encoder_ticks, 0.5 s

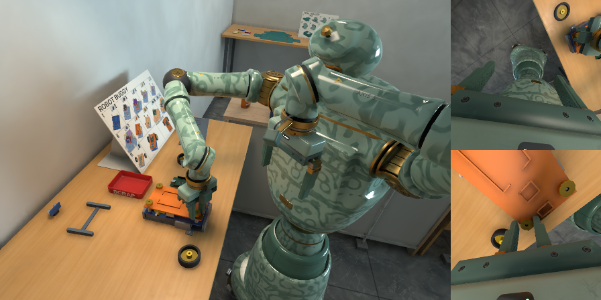R joints 103 30 -111 113 -119 84 -44, 425 -107 78, 0 0 -100, -98 -21 0, 27. L joints 142 33 -98 121 162 -104 117, 333 102 350, 0 0 -100, 0 -100 0, 110. Torso joints 294. Base. Camera 716 399 728, -49 -66 -57, -84 54 9
3221,2387,785,3328,699,3006,1550,27,3667,2423,934,3427,3890,864,3379,110,294,0,0,2048

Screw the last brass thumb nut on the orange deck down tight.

3293,2359,700,3329,777,2914,804,27,3667,2423,934,3428,3890,864,3379,110,294,0,0,2048
